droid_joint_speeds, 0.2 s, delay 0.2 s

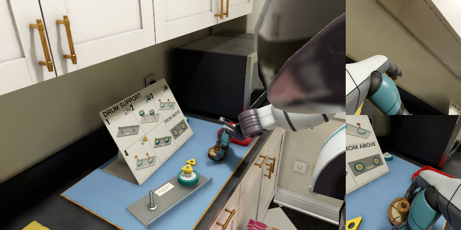R joints 70 100 -80 113 33 -44 122, 544 -679 947, 38 18 -91, 42 -91 0, 46, tips 22 11 153, 22 100 148, 9 55 79. L joints 35 51 -23 126 35 -22 92, 661 119 1156, 31 -93 -22, -94 -25 -25, 119, tips 21 13 152, 30 -130 154, 6 -130 154. Torso joints 510. Camera 146 220 1591, 51 -74 -44, -84 -55 -4

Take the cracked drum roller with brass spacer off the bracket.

[0.00, 0.01, 0.00, 0.01, -0.01, 0.00, 0.01, 0.59, 0.003, -0.007, -0.005, -0.001, 0.012, 0.014, 0.000, 0.000, 0.000, -0.01, 0.01, 0.01, 0.01, 0.00, 0.01, 0.00, 0.00, 0.000, 0.000, 0.000, 0.000, 0.000, 0.000, 0.000, 0.000, 0.000, 0.000]
